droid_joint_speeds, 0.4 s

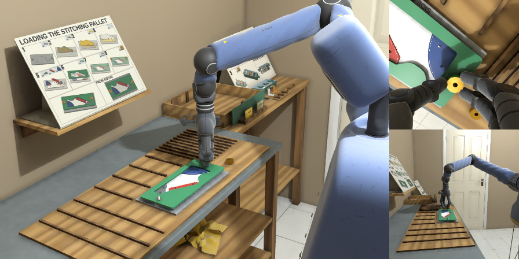R joints 134 51 -137 113 -70 20 -158, 687 -397 62, 0 0 -100, 54 -84 0, 20, tips 0 -23 177, 15 20 178, -15 20 178. Torso joints 477. Base. Camera -132 906 826, 51 -77 -39, -84 -54 -3

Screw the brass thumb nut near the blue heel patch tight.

[-0.07, 0.05, 0.13, -0.01, -0.09, -0.02, 1.54, 0.98, 0.000, 0.020, -0.006, 0.000, -0.011, -0.005, 0.000, -0.014, -0.006, -0.004, 0.000, 0.000, 0.000]
